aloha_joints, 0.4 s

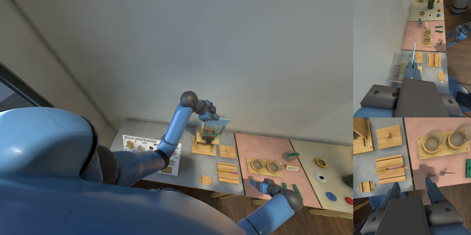R joints 40 -8 104 20 -82 -56, 405 -389 181, 40 11 -91, 27 -96 0, 69. L joints -14 21 120 33 -103 -49, 540 -19 494, 36 -63 -69, -93 -24 -26, 2. Torso joints 845. Base. Camera 100 29 1003, 56 23 -79, 39 -92 0
[-0.241, 0.362, 2.102, 0.577, -1.795, -0.856, 0.02, 0.702, -0.135, 1.821, 0.356, -1.440, -0.976, 0.73, 0.845, 0.000, 0.000, 0.000]

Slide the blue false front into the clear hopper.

[-0.194, 0.447, 1.976, 0.680, -1.855, -0.779, 0.00, 0.702, -0.135, 1.821, 0.356, -1.440, -0.976, 0.73, 0.845, 0.000, 0.000, 0.000]
